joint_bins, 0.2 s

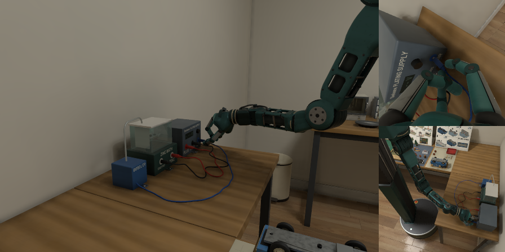R joints 41 13 74 -101 28 -81, 565 -291 45, 66 -15 -73, -71 17 -68, 25, tips 0 29 106, 14 8 152, -14 8 152. Torso joints 703. Base. Camera 373 749 354, 24 -94 -23, -97 -25 -1

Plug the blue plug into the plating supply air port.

128 128 128 128 128 128 43 128 128 128 128 128 128 128 128 128 128 128 128 128
